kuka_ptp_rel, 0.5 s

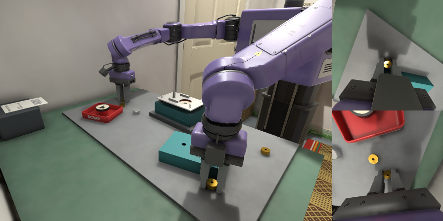R joints 86 42 85 68 -60 -98 -159, 622 -302 23, 0 0 -100, 57 -82 0, 22. L joints 115 19 28 68 -22 -68 77, 624 239 23, 0 0 -100, 61 -79 0, 22. Torso joints 723. Base. Camera 866 448 325, -47 -78 -42, -86 51 2

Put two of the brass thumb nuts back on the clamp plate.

R: PTP_REL {A1 1.47, A2 0.70, A3 -0.08, A4 1.77, A5 0.99, A6 -1.29, A7 0.82}
R: GRIP(13.3)
L: PTP_REL {A1 4.63, A2 0.23, A3 -0.33, A4 2.49, A5 1.76, A6 -2.50, A7 1.83}
L: GRIP(13.3)
